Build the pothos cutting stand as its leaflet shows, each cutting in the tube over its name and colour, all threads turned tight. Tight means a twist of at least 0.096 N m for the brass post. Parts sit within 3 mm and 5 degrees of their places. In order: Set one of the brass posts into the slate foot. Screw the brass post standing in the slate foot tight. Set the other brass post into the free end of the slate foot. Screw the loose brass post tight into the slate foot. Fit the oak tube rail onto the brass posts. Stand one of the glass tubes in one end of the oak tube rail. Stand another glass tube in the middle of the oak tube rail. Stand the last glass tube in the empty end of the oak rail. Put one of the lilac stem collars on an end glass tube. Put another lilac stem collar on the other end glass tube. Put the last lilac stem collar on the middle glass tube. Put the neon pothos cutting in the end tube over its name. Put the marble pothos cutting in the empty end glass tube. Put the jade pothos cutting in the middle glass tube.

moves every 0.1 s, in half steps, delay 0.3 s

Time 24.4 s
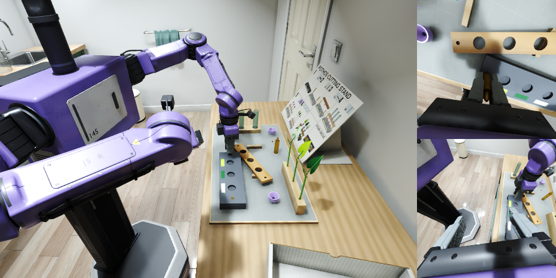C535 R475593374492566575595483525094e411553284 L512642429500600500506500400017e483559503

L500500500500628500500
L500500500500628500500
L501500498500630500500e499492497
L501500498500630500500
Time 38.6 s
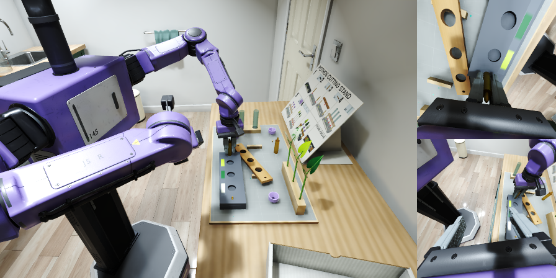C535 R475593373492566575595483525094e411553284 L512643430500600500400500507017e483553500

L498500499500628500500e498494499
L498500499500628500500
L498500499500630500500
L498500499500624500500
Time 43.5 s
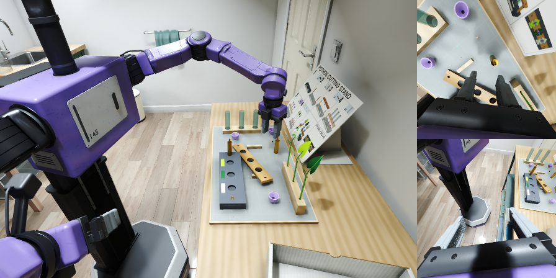C535 R441588311492566575595483525094e364569279 L554630438504600502570498429042e489556489

L524510505497416503500
L518510503499432502500
L513506501499452502500
L506502500
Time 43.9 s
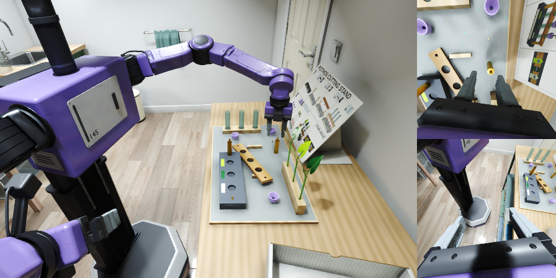C535 R441588311492566575595483525094e364569279 L560632439501600501599499487042e491560483

hold
hold
L499518502499500497500
L499538502
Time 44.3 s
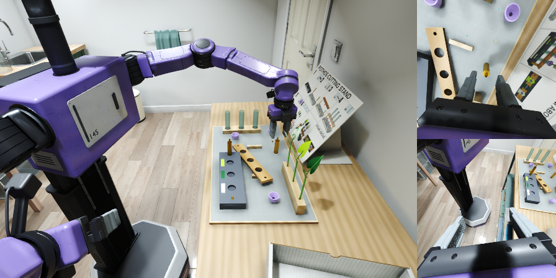C535 R441588311492566575595483525094e364569279 L562634439499600501599501514042e492561481

L497556501
L498560499
L500554500
L500546500498498499500
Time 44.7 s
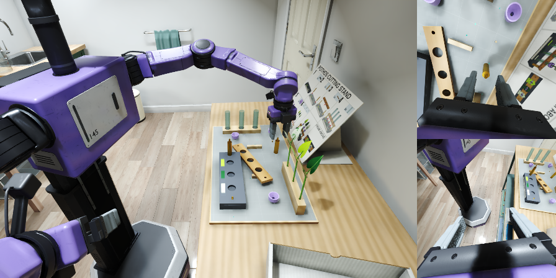C535 R441588311492566575595483525094e364569279 L562636439500600500599500515042e492562482

L500536500
L500528500
hold
L500506500
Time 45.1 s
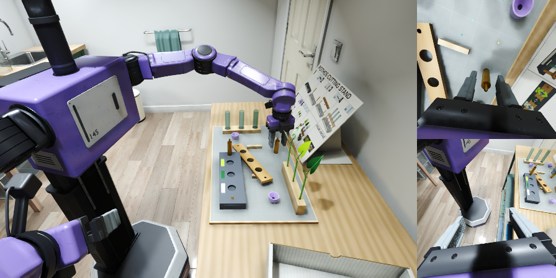C535 R441588311492566575595483525094e364569279 L562647439500600500599500515042e492568480

hold
hold
L498500499500500500460
L500500500500500500460
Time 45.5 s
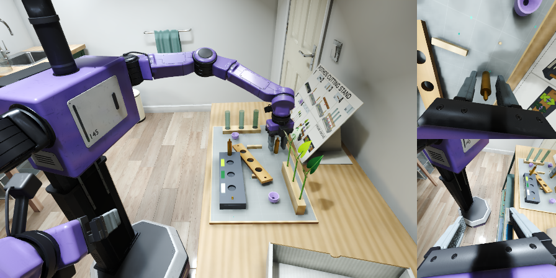C535 R441588311492566575595483525094e364569279 L562650439501600499599500516042e492569480

L500500500500500500479
hold
L500496500
L496476498
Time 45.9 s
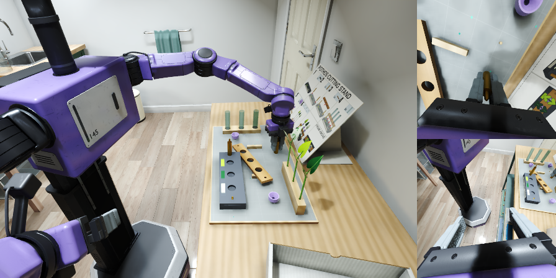C535 R441588311492566575595483525094e364569279 L562650439501600499599500516017e492569480

L492452492
L477432471
L459424448
L446424428
L439426418
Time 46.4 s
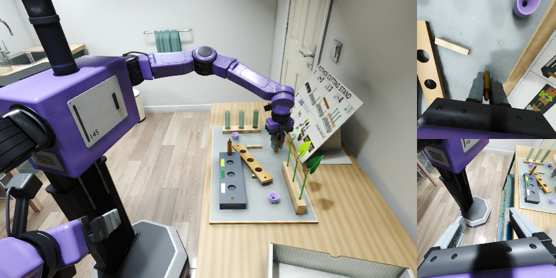C535 R441588311491566575595483525094e364569279 L561646439501600499599499516017e492567481

L434428414
L433430412
L429436410
L429446406
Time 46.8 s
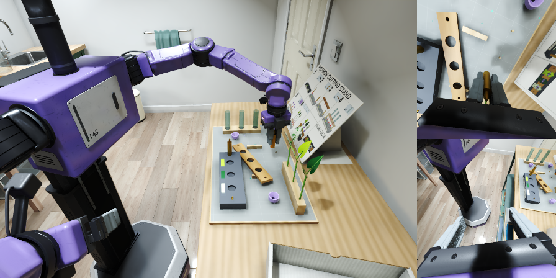C535 R441588311491566575595483525094e364569279 L551632426501600499599499516017e491557482

L424458401
L425470400
L423486399
L423500399
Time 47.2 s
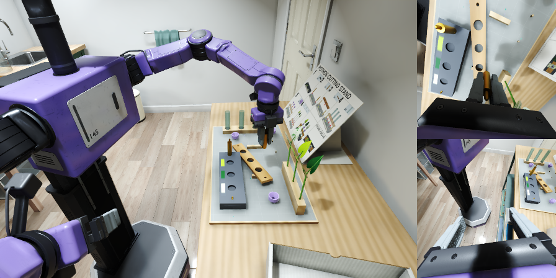C535 R441588311491566575595483525094e364569279 L540622412501600499599499516017e491552479

L424522401
L426540407
L433564416
L442576426
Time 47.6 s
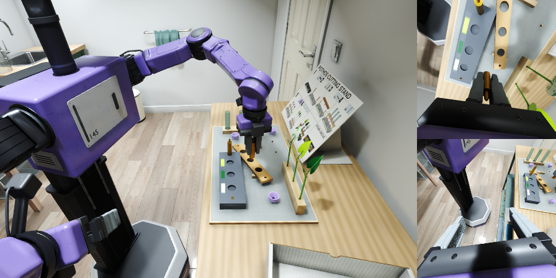C535 R441588311491566575595483525094e364569279 L525619392501600500599499516017e491550466

L456576443
R499500502 L471562460
L485538479
hold
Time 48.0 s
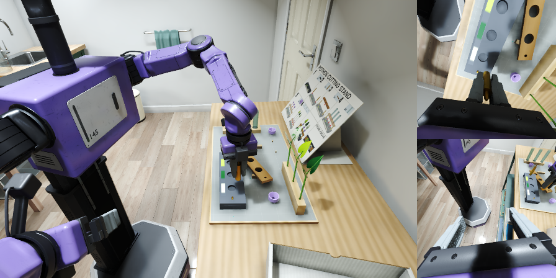C535 R441588311492566575595483525094e364569279 L514628378500600500599500516017e492554457

hold
hold
hold
L501502503
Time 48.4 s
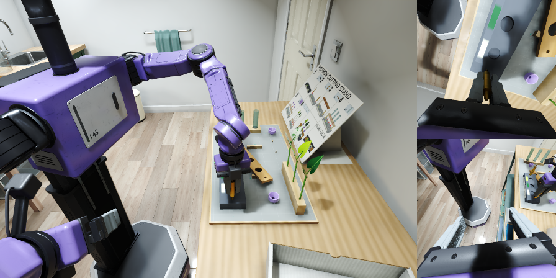C535 R441588311492566575595483525094e364569279 L510637373501600499599500516017e492559452

L501506503
L501510503499500502500
L502510501
L502510501
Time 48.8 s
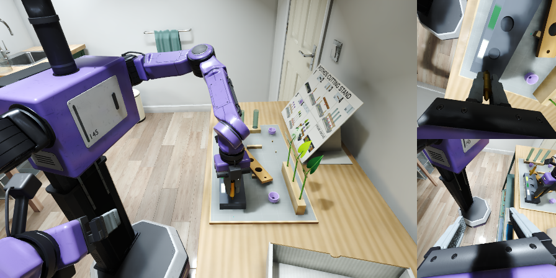C535 R441588311492566575595483525094e364569279 L510637373500600499599500516017e492560452

L500508500
L500508500
L500508500
hold
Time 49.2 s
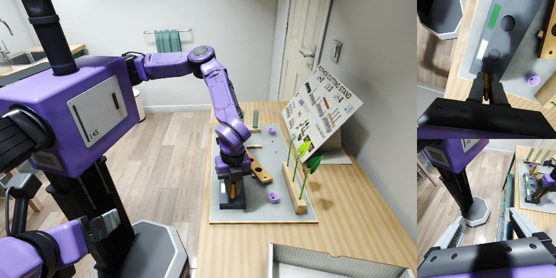C535 R441588311492566575595483525094e364569279 L511639373500600499599501516017e492561452

hold
hold
hold
L499502502
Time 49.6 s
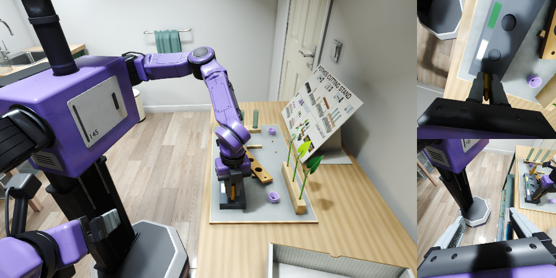C535 R441588311492566575595483525094e364569279 L511640373500600499599500516017e492562452

L499506502500508500500
L499508502500544500500
L499504502501588498500
L499502502500618500500
L499502502501628498500
L499502502501630498500
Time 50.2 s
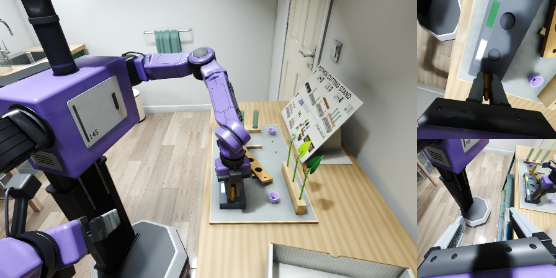C535 R441588311492566575595483525094e364569279 L511641373500600499600500508017e492562452

L499502502501630498500
L499502502501630498500
L499502502499630497500
L499502502499630497500
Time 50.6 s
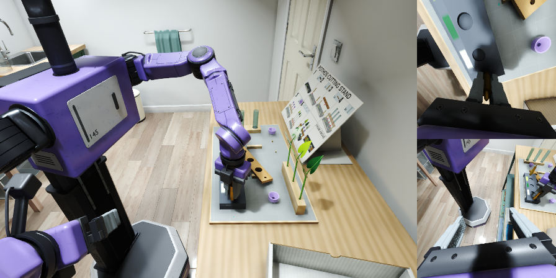C535 R441588311492566575595483525094e364569279 L511641373499600499572500430017e492560451

L499502502499632497500
L499502502499632497500
L499502502499632497500
L499502502497630497500
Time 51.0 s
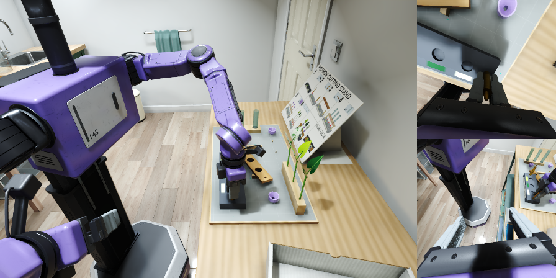C535 R441588311492566575595483525094e364569279 L511641373499600500499500400017e491559450

L499502502496630498500
L499502502498630499500
L499502502498630499500
L499502502498630499500
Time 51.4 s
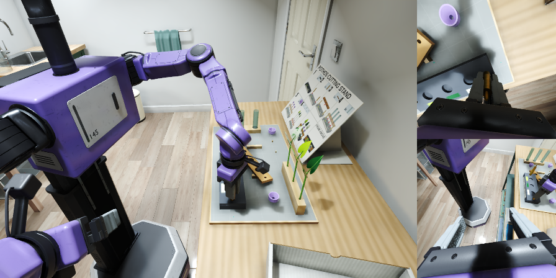C535 R441588311492566575595483525094e364569279 L511641373499600500434500425017e491558450

L499502502498630499500
L499502502498630499500
L499502502498630499500
L501502503498630499500
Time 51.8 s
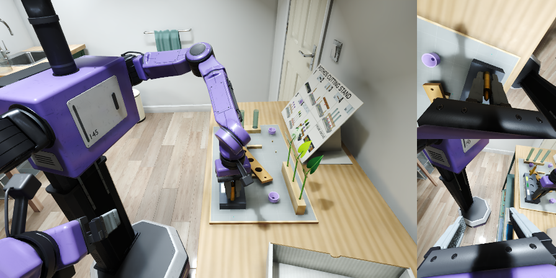C535 R441588311492566575595483525094e364569279 L511641373500600500400500505017e491557449

L501502503498630499500
L501502503498630499500
L501502503498630499500
L501502503500630500500
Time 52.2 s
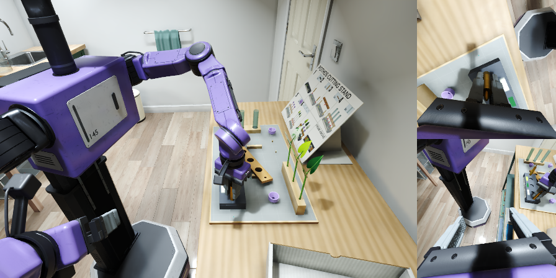C535 R441588311492566575595483525094e364569279 L511641373500600500435500576017e491557449

L501502503500630500500
L501502503500630500500
L501504503500624500500
L499502502500586500500
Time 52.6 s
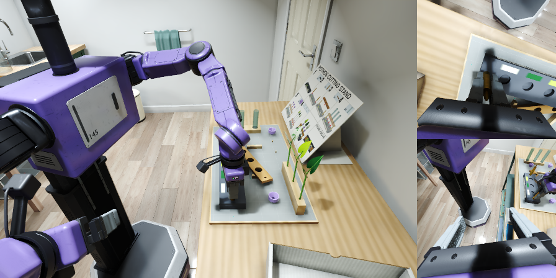C535 R441588311492566575595483525094e364569279 L511641373500600500500500600017e491557449

L499502502500542500500
hold
hold
hold
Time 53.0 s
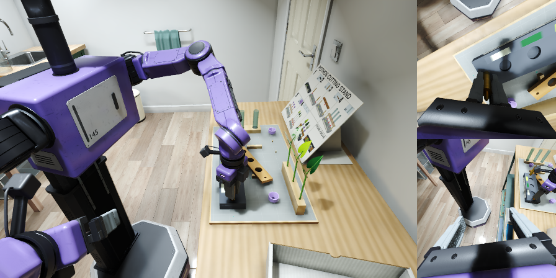C535 R441588311492566575595483525094e364569279 L511641373500600500569500572017e490556449

L501504503500500500516
hold
hold
hold
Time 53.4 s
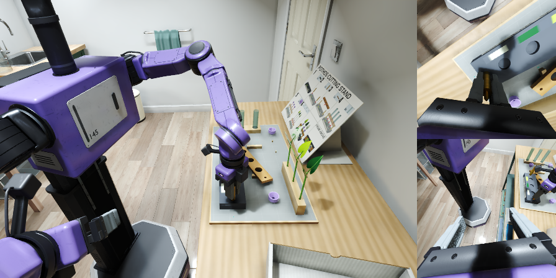C535 R441588311492566575595483525094e364569279 L510641373500600500571500571026e490556449

L498498499500476500500
L498498499500434500500
L500500500499396502500
L500500500499378502500
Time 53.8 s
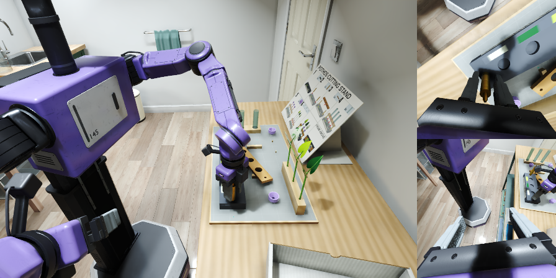C535 R441588311492566575595483525094e364569279 L511642373500600500570500571033e491556449

L502500501500374500500
L500500500500372500500
L500500500500372500500
L498500499500372500500
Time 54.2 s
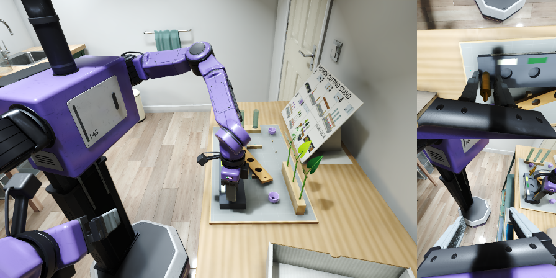C535 R441588311492566575595483525094e364569279 L511642373500600500507500600033e491557450

L500500500500374500500e499498502
L500500500500374500500
R500500500 L500500500500374500500
L500500500499372502500
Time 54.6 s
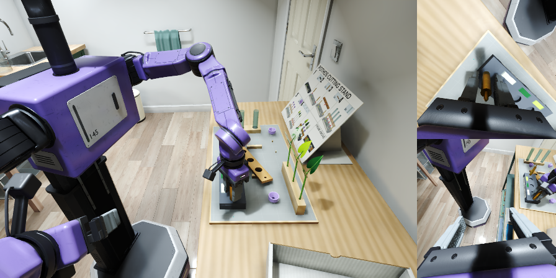C535 R441588311492566575595483525094e364569279 L511642373500600500434500575033e491558450

L499500502499372502500
L501500503500372500500
L499500502500374500500
L500500500500374500500
